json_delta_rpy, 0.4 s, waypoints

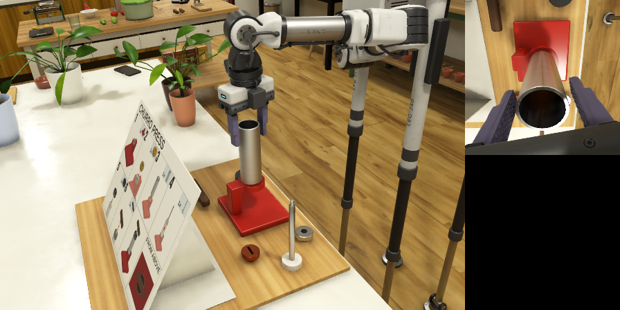R 684 321 224, 0 0 -100, -95 -33 0, 62. Base. Camera 912 1082 648, -21 -83 -51, -96 28 -7

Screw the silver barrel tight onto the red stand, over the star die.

{"arm": {"position": {"x": -0.1, "y": 0.1, "z": -0.1}, "rotation": {"roll": 0.0, "pitch": 0.0, "yaw": -9.1}, "grip": 0.38}}
